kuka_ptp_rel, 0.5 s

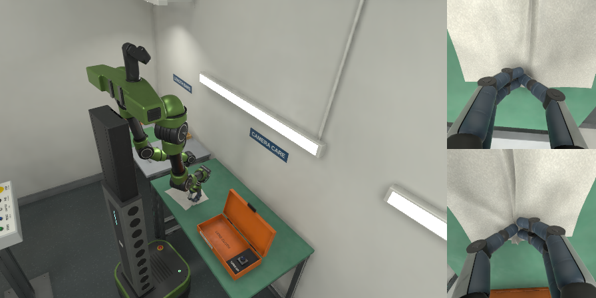R joints -25 6 63 20 -103 30, 360 -52 816, 1 0 -100, 99 -11 1, 0, tips 0 -14 143, 12 1 143, -12 -1 145. L joints -14 5 65 5 -109 8, 379 139 818, 1 0 -100, -99 10 -1, 0, tips 0 4 145, 12 -5 147, -12 -8 147. Torso joints 824. Base. Camera -522 -1159 2225, 59 58 -56, 73 -68 7

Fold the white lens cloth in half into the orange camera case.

R: PTP_REL {A1 -0.01, A2 -0.06, A3 0.09, A4 0.00, A5 0.00, A6 0.02}
L: PTP_REL {A1 -0.42, A2 -2.45, A3 5.81, A4 0.42, A5 -2.21, A6 1.20}
L: SET_thumb({thumb_x 0.0, thumb_y 9.1, thumb_z 0.6})
L: SET_index({index_x 0.0, index_y -9.2, index_z 0.7})
L: SET_middle({middle_x 0.0, middle_y -9.1, middle_z 0.9})
